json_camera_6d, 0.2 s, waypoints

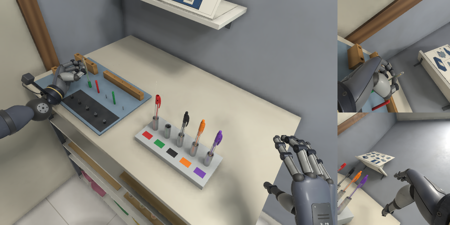R 226 112 433, -10 -37 92, 4 -93 -37, 96, tips 15 -12 123, 21 106 124, 4 106 125, -13 107 122, -28 104 102. L -304 -174 739, 83 -46 32, 55 64 -54, 0, tips 18 -36 107, 19 -55 109, 6 -44 65, -10 -42 58, -22 -41 52. Base. Camera 553, 8 -68 -72
{"right": {"position": [0.226, 0.112, 0.433], "rotation": [-0.994, -0.002, -0.107, 0.041, -0.929, -0.368], "gripper": 0.096, "thumb": [0.015, -0.012, 0.123], "index": [0.021, 0.106, 0.124], "middle": [0.004, 0.106, 0.125], "ring": [-0.013, 0.107, 0.122], "little": [-0.028, 0.104, 0.102]}, "left": {"position": [-0.304, -0.174, 0.739], "rotation": [-0.042, -0.621, -0.783, 0.555, 0.637, -0.535], "gripper": 0.000, "thumb": [0.018, -0.036, 0.107], "index": [0.019, -0.055, 0.109], "middle": [0.006, -0.044, 0.065], "ring": [-0.010, -0.042, 0.058], "little": [-0.022, -0.041, 0.052]}, "base": [0.000, 0.000, 0.000]}

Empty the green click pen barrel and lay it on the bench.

{"right": {"position": [0.227, 0.112, 0.432], "rotation": [-0.994, -0.002, -0.107, 0.042, -0.929, -0.369], "gripper": 0.096, "thumb": [0.015, -0.012, 0.123], "index": [0.021, 0.106, 0.124], "middle": [0.004, 0.106, 0.125], "ring": [-0.013, 0.107, 0.122], "little": [-0.028, 0.104, 0.102]}, "left": {"position": [-0.303, -0.171, 0.736], "rotation": [-0.042, -0.621, -0.783, 0.555, 0.637, -0.535], "gripper": 0.000, "thumb": [0.019, -0.042, 0.104], "index": [0.020, -0.050, 0.106], "middle": [0.006, -0.045, 0.065], "ring": [-0.011, -0.042, 0.058], "little": [-0.021, -0.040, 0.053]}, "base": [0.000, 0.000, 0.000]}
